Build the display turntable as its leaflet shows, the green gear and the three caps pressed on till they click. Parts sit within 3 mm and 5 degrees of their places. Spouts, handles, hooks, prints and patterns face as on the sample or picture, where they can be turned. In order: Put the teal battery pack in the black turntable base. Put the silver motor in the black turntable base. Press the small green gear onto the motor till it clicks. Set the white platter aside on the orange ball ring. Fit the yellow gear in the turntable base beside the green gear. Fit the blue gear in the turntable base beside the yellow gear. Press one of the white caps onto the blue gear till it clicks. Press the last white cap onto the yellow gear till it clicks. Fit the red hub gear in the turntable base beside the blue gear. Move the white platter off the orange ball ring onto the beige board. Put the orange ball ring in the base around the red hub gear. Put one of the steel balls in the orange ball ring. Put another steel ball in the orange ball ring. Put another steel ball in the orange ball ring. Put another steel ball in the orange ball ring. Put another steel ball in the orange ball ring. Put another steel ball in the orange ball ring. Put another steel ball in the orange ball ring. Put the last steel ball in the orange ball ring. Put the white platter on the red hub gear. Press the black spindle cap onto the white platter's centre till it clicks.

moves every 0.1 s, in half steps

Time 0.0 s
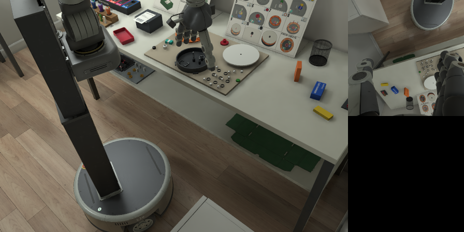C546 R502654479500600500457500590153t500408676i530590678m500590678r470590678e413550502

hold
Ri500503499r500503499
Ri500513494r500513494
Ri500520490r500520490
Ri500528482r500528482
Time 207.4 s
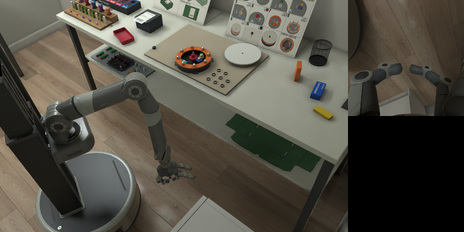C546 R457883492507600501596493527015t500480658i530624657m500518660r470625657e434719512

R500552500e503552497
R500550500e501550499
R500546500e501546499
R500540500e500540500
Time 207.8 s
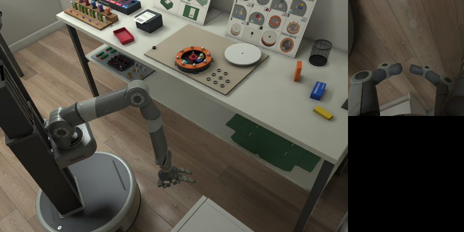C546 R457894492507600501596493527015t500480658i530624657m500518660r470625657e434730512

R500540500e500540500
R500538500e500538500
R500534500e500534500
R500522500e496524501
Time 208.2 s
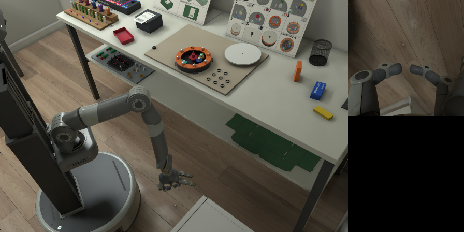C546 R457902492507600501596493527015t500480658i530624657m500518660r470625657e434738512

Re496510501
hold
hold
hold
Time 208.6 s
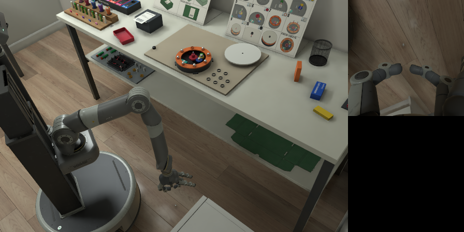C546 R457903492507600501596493527015t500480658i530624657m500518660r470625657e433739512

hold
R500510500t500498500m500502500
R500520500501500499500
R500538500
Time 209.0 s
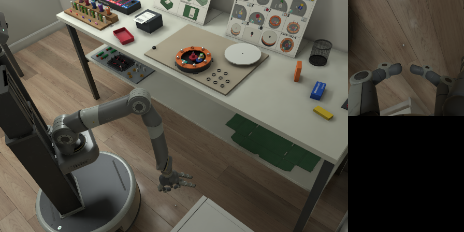C546 R457905492507600502596493527017t500479658i530624657m500519660r470625657e434741511

R500556500
R501574501
R504584499500500500500
R503592500
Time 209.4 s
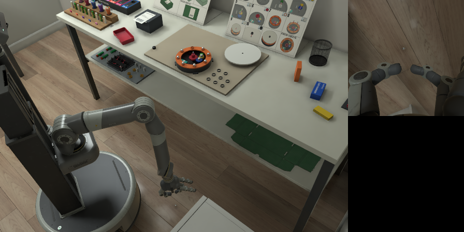C546 R457921492507600502596493527019t500478658i530624657m500520660r470625657e437756510

R503592500
R503590500
R503588500
R503578500e493576487
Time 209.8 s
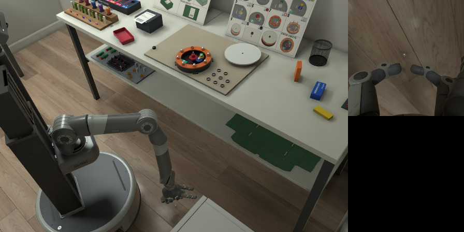C546 R457941492506600502596493527019t500478658i530624657m500520660r470625657e437776510

R503562500
R503542500
R503526500
R504512499
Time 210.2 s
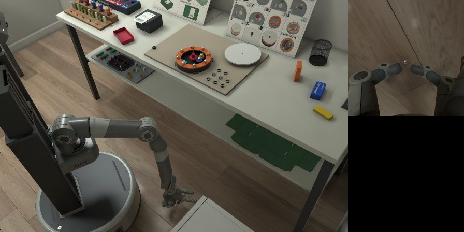C546 R457951492507600502596493527019t500478658i530624657m500520660r470625657e436786508

hold
hold
hold
hold
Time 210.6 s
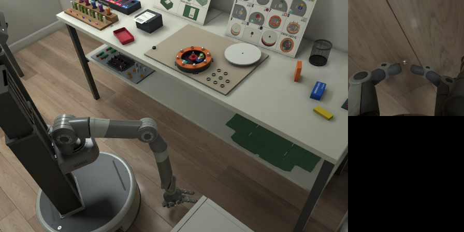C546 R458952492507600502596493527019t500478658i530624657m500520660r470625657e436787507

R500506503
R498514504
R498520504
R500518503
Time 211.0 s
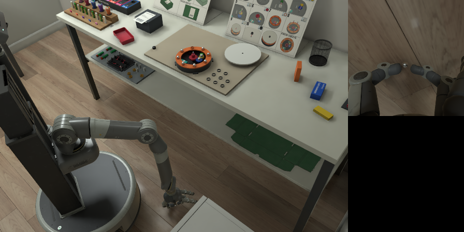C546 R457955493507600502596493527019t500478658i530624657m500520660r470625657e435789508

R499514501
R500508500
R501504499
hold
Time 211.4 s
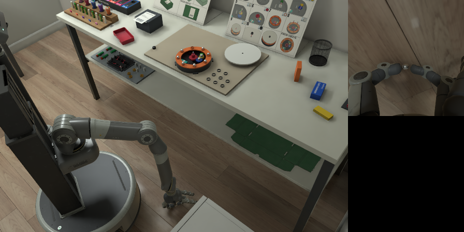C546 R457957493507600502596493527019t500478658i530624657m500520660r470625657e435792508

R500500500
hold
Rt500505500m500496500
Rt500506500m500495500
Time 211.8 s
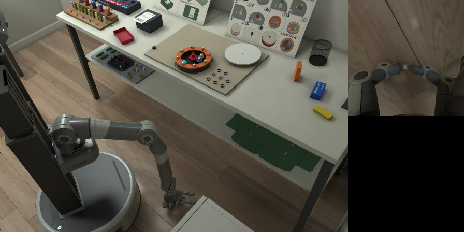C546 R457957493507600502596493527016t500479658i530624657m500518660r470625657e435792508

Rm500495500
Rt500504500m500495500
Rt500503500m500495500
Rt500500499m500498500
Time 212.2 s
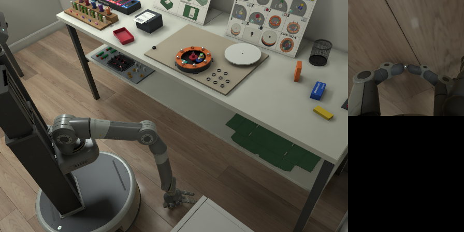C546 R457956493507600502596493527008t500483659i530624657m500514661r470625657e435792508

Ri500499501m500497498r500498501
Rt500502497i500495505m500495496r500494505
Ri500493506r500493506
R500498500t500504498i500492506m500494497r500492506
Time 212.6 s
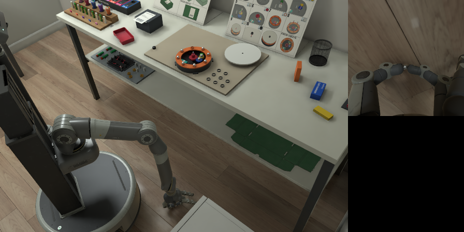C546 R457957493507600502596493527008t500482658i530619662m500514660r470619662e435792508

R500494500i500492506r500492506
R500488500i500492506r500492506
R500484500i500492505r500492505
R501480501i500492505r500492505
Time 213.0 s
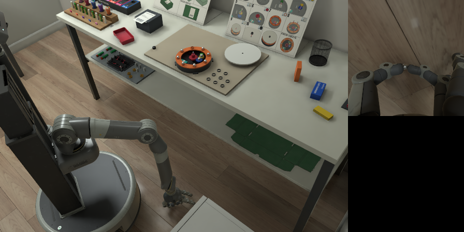C546 R457954493507600502596493527008t500483658i530609669m500514660r470609669e435789508

R500480500i500492505r500492505
R499480499i500492505r500492505
R500480500i500492505r500492505
R499486501
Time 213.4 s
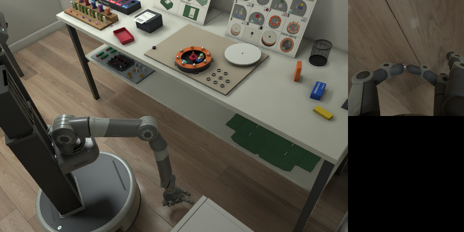C546 R457949493507600502596493527008t500483658i530600674m500514660r470600674e436785509

R500490500
R500494500
hold
hold
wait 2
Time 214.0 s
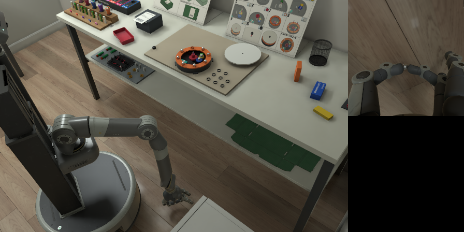C546 R457948493507600502596493527008t500483658i530599675m500514660r470598675e436784509

R500494500
R500486500e500486494
R500480500
R500476500e500476497
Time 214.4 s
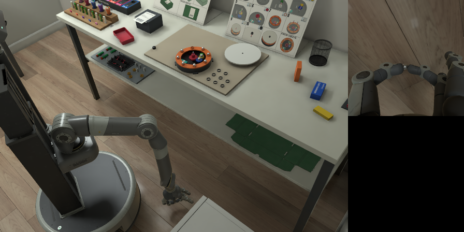C546 R458946493507600502596493527008t500483658i530599675m500514660r470598675e436781508

R497470500e500470500
R503460500e500462500
R500458500e500458500
R500452500e500452500
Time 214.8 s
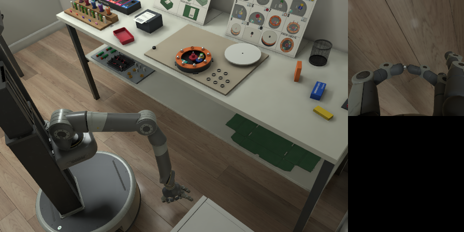C546 R457938493507600502596493527008t500483658i530599675m500514660r470598675e436772508

R500448500e501448501
R500454500e501454501
R500464500e500464500
R500466500e500466500
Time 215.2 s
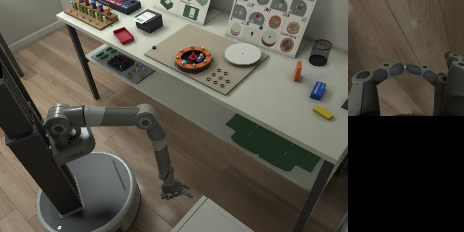C546 R457928493507600502596493527008t500483658i530599675m500514660r470598675e437763509

R500464500e500464500
R500462500e500462500
R500462500e500462500
R500464500e500464500
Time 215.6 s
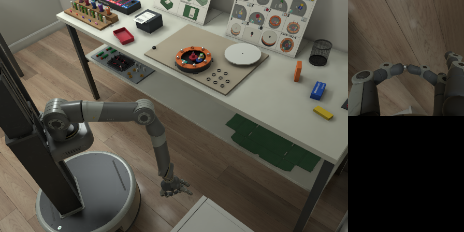C546 R457920493507600502596493527008t500483658i530599675m500514660r470598675e437754509

R500464500e500464500
R500464500e500464500
R500466500e499466499
R499462501e499462499
